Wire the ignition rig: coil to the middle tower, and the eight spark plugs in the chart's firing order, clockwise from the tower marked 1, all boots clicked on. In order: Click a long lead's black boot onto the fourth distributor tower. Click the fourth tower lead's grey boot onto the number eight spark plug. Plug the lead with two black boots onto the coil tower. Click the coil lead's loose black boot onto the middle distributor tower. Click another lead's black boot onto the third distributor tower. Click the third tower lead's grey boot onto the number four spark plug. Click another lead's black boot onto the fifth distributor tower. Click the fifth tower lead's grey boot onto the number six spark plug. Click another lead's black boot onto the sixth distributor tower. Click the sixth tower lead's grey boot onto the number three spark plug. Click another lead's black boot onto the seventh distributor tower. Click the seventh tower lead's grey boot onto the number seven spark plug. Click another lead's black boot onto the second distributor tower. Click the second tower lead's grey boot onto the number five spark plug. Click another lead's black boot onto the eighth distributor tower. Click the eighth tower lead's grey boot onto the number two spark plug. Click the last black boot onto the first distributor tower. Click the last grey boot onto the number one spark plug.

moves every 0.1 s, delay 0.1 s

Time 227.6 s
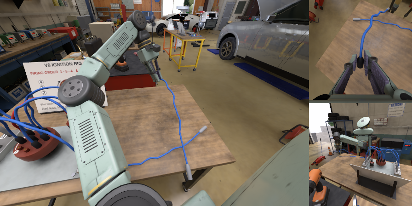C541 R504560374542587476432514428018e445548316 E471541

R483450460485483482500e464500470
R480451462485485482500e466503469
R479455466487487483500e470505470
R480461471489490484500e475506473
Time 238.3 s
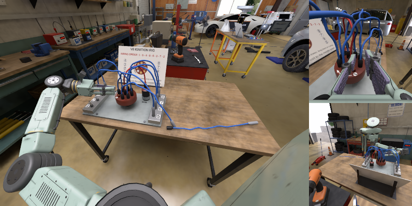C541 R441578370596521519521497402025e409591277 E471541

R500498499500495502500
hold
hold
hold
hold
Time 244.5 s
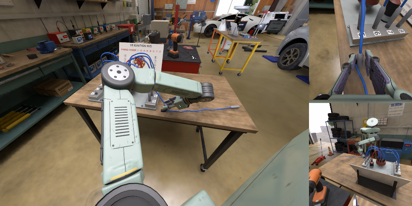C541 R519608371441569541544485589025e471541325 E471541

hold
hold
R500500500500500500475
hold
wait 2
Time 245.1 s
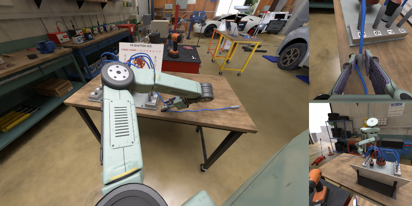C541 R519609371441569541544485589020e471541325 E471541

hold
hold
R499498500
R498493500
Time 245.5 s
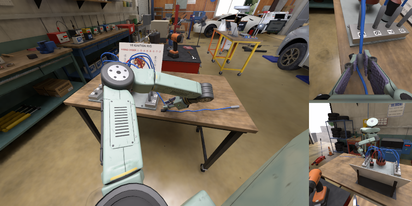C541 R519609371441569541544485589016e471541325 E471541

R497486501
R496477501
R495474501
R496480500
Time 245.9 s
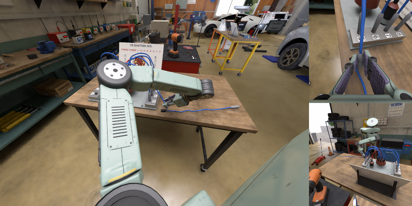C541 R518603372441569541544485589016e470538323 E471541

R497488501
hold
R500499500
hold
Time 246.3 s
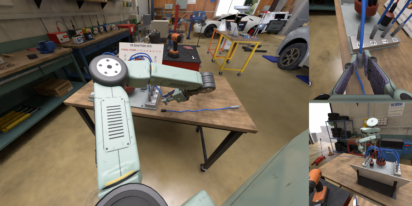C541 R517596372441569541544485589016e468535321 E471541

hold
R498493498500504499500
R495485496499509497500e479494489
R489475492499516496500e460500484
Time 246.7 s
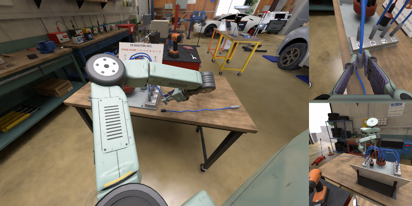C541 R516594371443570544548485587016e467534320 E471541

R481467489499521496500e446500473
R471463486499523498500e438507466
R462462484499524501500e435515460
R454467486501521503500e438516453
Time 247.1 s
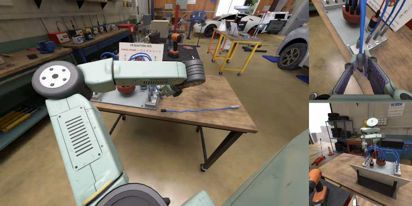C541 R506579366464573558572483567016e445535309 E471541

R449473488503518505500e444518447
R444478490505515506500
R442482493506513507500
R440485498507512507500e462528436
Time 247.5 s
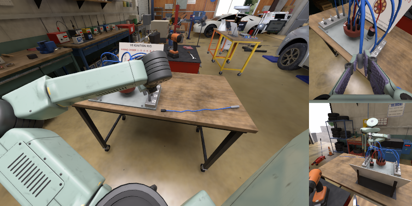C541 R483568360475567570589486544016e420543285 E471541

R440489503507510507500e470530439
R441491508508509506500e476537445
R443492512508509505500
R443494517508510505500
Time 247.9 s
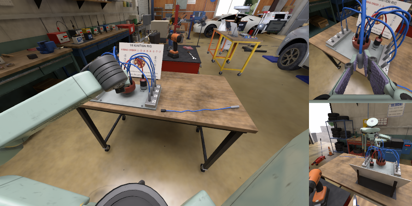C541 R457563362481557580595491528016e406558259 E471541

R445495522508510504500
R446497528507509503500
R449499532506509503500
R452502536506510502500
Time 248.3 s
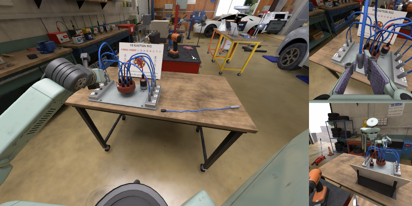C541 R433561372491547588599494513016e403574248 E471541

R455505539506510501500
R459509543505509501500
R463512546504509502500
R468516548504509502500
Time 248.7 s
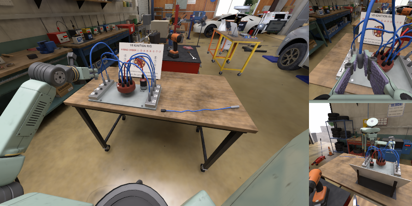C541 R412564390504541591600496497016e403584254 E471541

R474520547504509501500
R479524544504508501500
R485526538503506501500
R493525526502504501500
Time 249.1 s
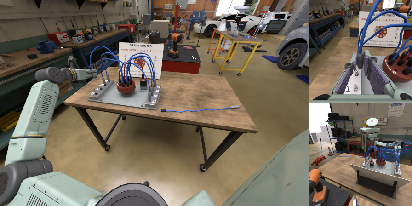C541 R400573409515536592599499484016e407589270 E471541

R498522515
R501516507
R502510502
hold
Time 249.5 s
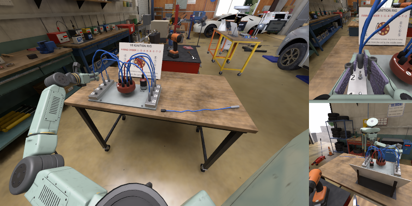C541 R399582415517535592598500482016e410594277 E471541

hold
hold
hold
R500504500
R500507500
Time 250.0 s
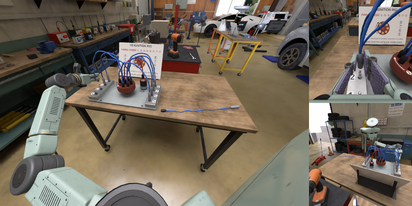C541 R399582414517535592598500482016e410594277 E471541

R499510500500501500500
R499511500
R500510500499500500500
R500509500
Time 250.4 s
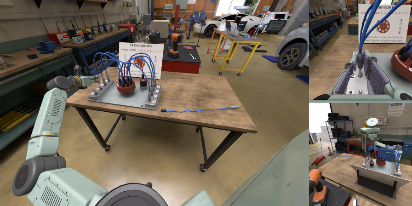C541 R398586414518535592598500481016e410597276 E471541

R500510500499500501500
R500512501
R501512501499500500500
R501513501
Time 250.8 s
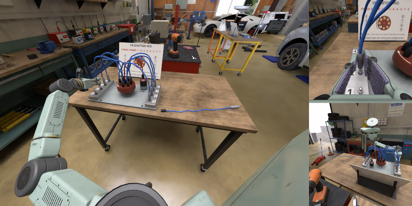C541 R398590415518536592598500481016e411598276 E471541

R500515502499500500500
R500515502
R500514502
R500515502498500500500
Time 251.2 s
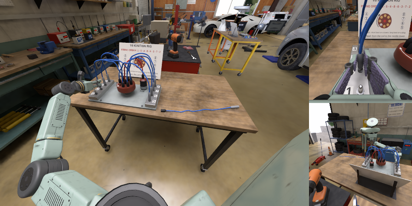C541 R398594415518536592598500481016e411601276 E471541

R500515502
hold
R500507502
R500504501499500500500
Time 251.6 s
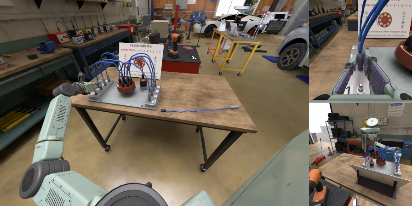C541 R398596415518536592598500481016e411602276 E471541

R500501501500500500500
R500498500
R500498500500499500500
hold
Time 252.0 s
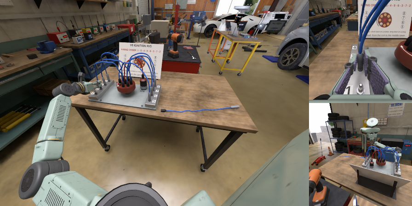C541 R398596414518536592598500481016e411602275 E471541

R500498500501500500500
hold
hold
R500500500500500500500
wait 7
R500500500500500500517
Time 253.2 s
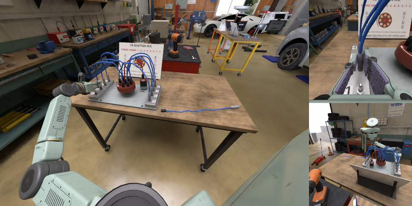C541 R398596414518535592598500481016e411602275 E471541

hold
hold
hold
hold
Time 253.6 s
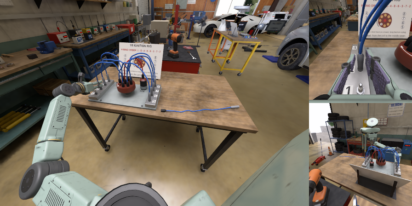C541 R398596414518535592598500481032e411602275 E471541

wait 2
R500498499
R499496496
R498491491
R498487485
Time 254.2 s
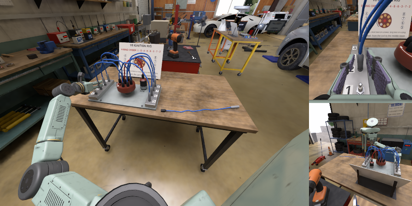C541 R398595414518535592598500481033e411602274 E471541

R504483479498502501500
R513481474495506501500
R526483472490510502500
R539488471486513504500
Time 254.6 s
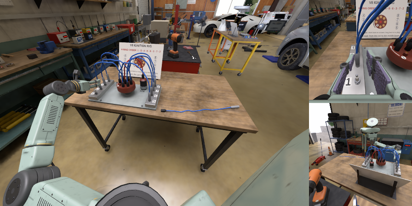C541 R401588405521539590597500477033e408599268 E471541

R549493471484516506500
R554497472483517507500
R556499473483518508500
R556499474483518509500
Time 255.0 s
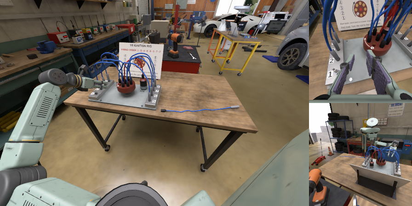C541 R421584392534559573590501457033e406587266 E471541

R555499474484518511500
R556500474484518512500
R558501474484519513500
R557501476486519513500
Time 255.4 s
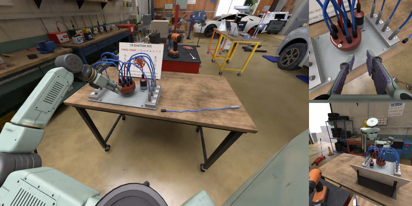C541 R445584381539580546576501435033e407574272 E471541

R556502477487518514500
R557504479487519516500
R558507482488519518500
R556510486490519518500
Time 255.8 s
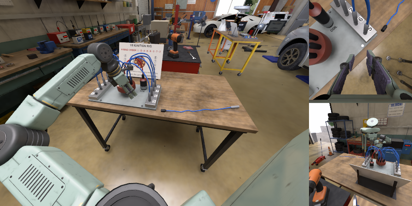C541 R470585371528594519554501416033e414561285 E471541

R556512490491519518500
R556516495493520520500
R550518500495518519500
R545519503496516517500
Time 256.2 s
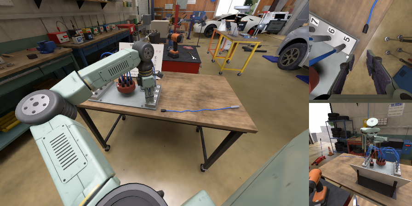C541 R495591367502600501528500404033e431550305 E471541

R533515505498512512500
R522511504499508508500
R511506503500504504500
hold
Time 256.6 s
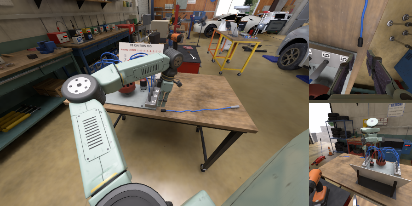C541 R510598368481598498509499400033e448547318 E471541

hold
hold
hold
R505506500500502500500
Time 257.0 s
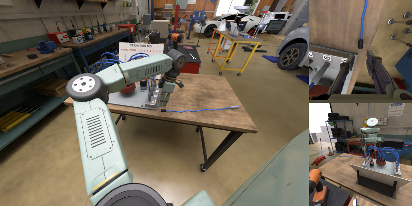C541 R511598369480598498508500400033e449547319 E471541

R510513500500503500500
R514521500500504500500
R516526499500505500500e508516510
R512526499500504500500
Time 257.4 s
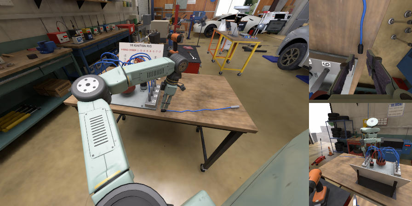C541 R515604369480598499504500400033e451550321 E471541

R505522500
R502515500
R501507500
R500503500
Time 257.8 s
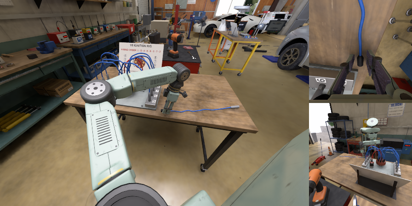C541 R518613369480598500500500400033e453555323 E471541

hold
hold
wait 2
R500500500501500500467
hold
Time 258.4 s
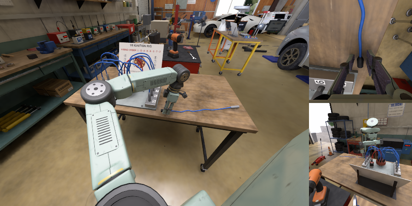C541 R519614369480598500500500400033e453555323 E471541

hold
hold
hold
hold
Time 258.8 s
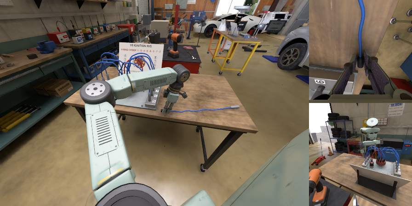C541 R518614369480598500500500400018e452555323 E471541

hold
hold
R500497500
R501492500
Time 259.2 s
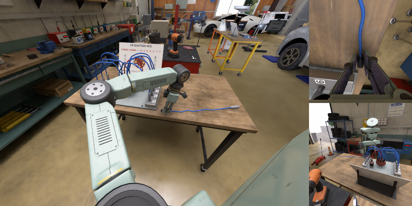C541 R519614369480598500500500400018e452555323 E471541

R503485500
R505477500
R505476500
R504482500
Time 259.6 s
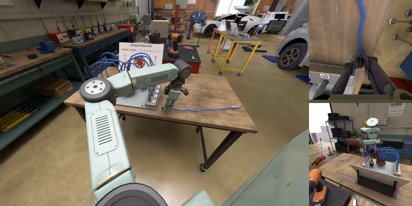C541 R520607369480598500500500400018e454552323 E471541

R503489500
R501495500
hold
hold
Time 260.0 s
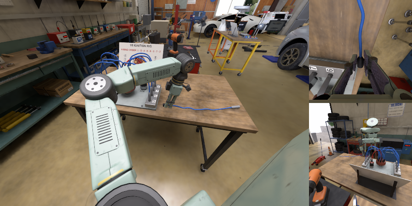C541 R521602369480598500500500400018e455549323 E471541

hold
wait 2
R500501500
hold
hold
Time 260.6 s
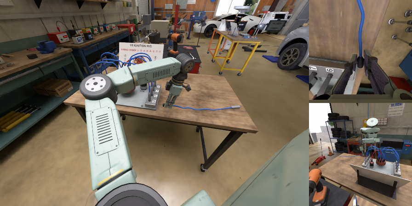C541 R521602369480598500500500400018e455550323 E471541

hold
R506495500500500498500
R513489501500500495500
R524480503500500491500
R534471504500499487500
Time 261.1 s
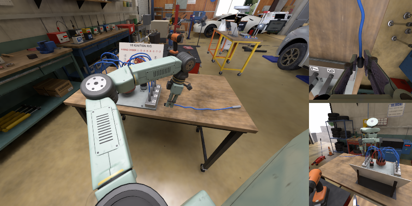C541 R524600369483599500500500400018e456549323 E471541

R541465505500499484500
R545462505500499482500
R547461506500499481500
R548460506501499480500
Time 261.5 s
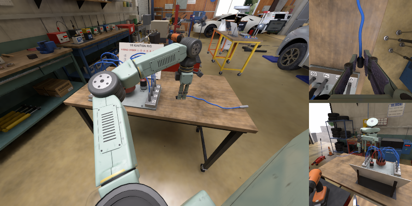C541 R543583371509600500502500400018e465547326 E471541

R548460506501499480500
R546459505501498480500
R545458505502498480500
R543456506503499479500
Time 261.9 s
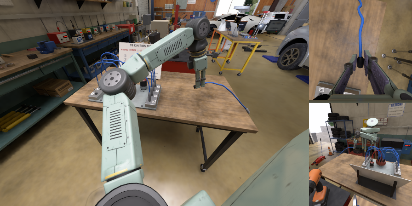C541 R562567374535594501504500400018e471547327 E471541

R540452506505499477500
R531451506506499475500
R516450506508500474500
R499453506510500474500
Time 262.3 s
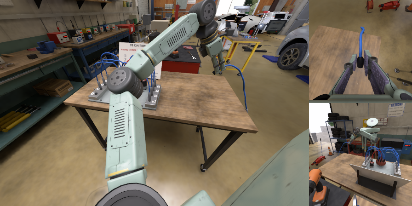C541 R579547376563577507506505400018e476546328 E471541

R477462504511500477500
R458474503511500481500
R447487503509500486500e452535490
R442498502507500490500e458536489
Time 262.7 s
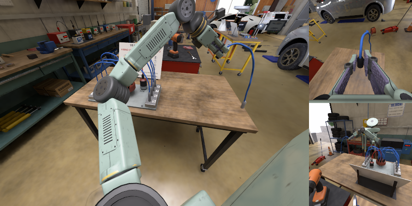C541 R570530378585550518510519402018e460555326 E471541

R441504501506500494500
R440508501505500496500
R440510501504500497500
R439512502504499497500
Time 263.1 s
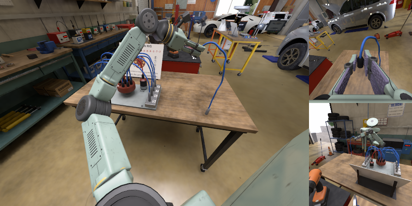C541 R545530378590538523513527405018e442570320 E471541

R440513502503499498500
R440514502502499498500
R441515502502499498500
R441516502502498498500
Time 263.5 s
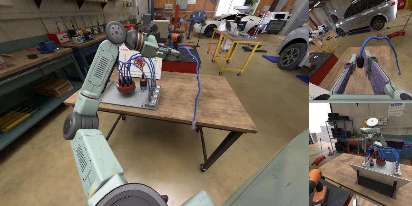C541 R518535379591532527517532407018e430582310 E471541

R441517502501498499500
R442517503500498499500
R443519504500497498500
R444520504499496498500
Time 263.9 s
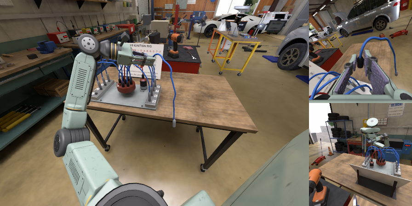C541 R491542380591529531521534408018e422591300 E471541

R444520505498496498500
R443521507497496498500
R444523509495495496500
R445525510494493495500
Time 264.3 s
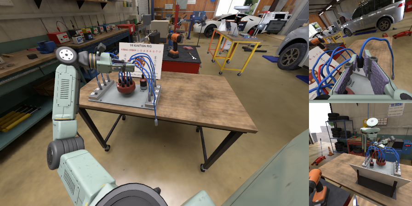C541 R466551382590526536528531409018e419596293 E471541

R448525514493491495500
R452526520491490494500
R462525529490490492500
R473522537489489491500
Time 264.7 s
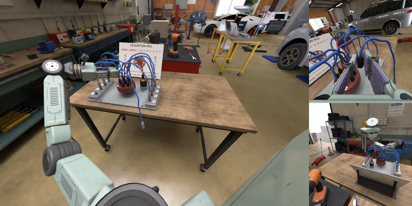C541 R443563388587522544541518410018e417598290 E471541

R488520539491489492500
R499518535494491495500
R504519525496494497500
R505518515
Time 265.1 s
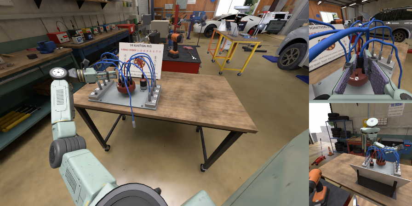C541 R435572403583518553554501416018e420597296 E471541

R504514506
R502509502
R501505500
hold
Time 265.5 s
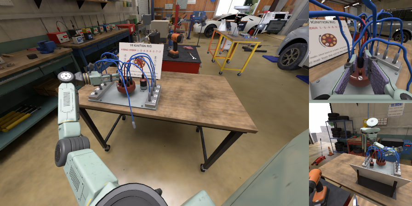C541 R436578407582518555556500417018e422600296 E471541

hold
hold
hold
hold
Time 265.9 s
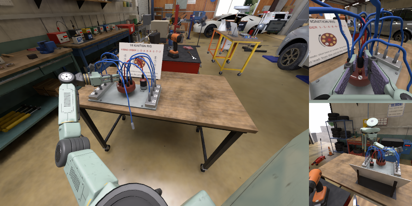C541 R437579407582518555556500417018e422600296 E471541

hold
hold
hold
hold
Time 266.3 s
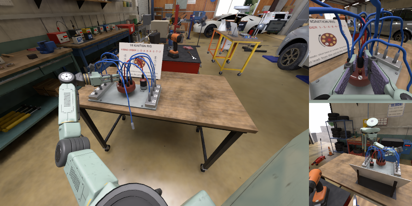C541 R437579407582518555556500417018e422600296 E471541

hold
hold
hold
hold
hold
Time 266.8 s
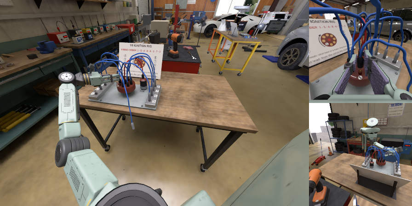C541 R437579407582518555556500417018e422600296 E471541

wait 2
R500503500500500499500
R500507501500499498500
R500510501500499498500
R500511500
